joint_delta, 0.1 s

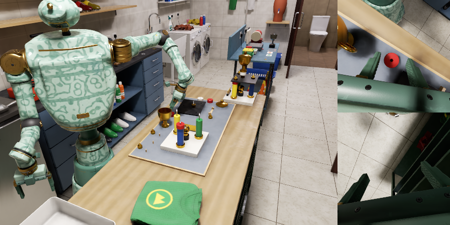R joints 6 2 -3 100 48 -127 49, 374 -235 807, 0 0 -100, 0 100 0, 110. L joints 83 125 -122 112 124 -79 65, 52 499 932, -18 -40 -90, -92 40 0, 54. Torso joints 415. Base. Camera 1295 78 1581, -84 27 -46, 32 95 -3

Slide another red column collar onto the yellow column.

R500499501503501496501500 L497501504503500500501500 T498
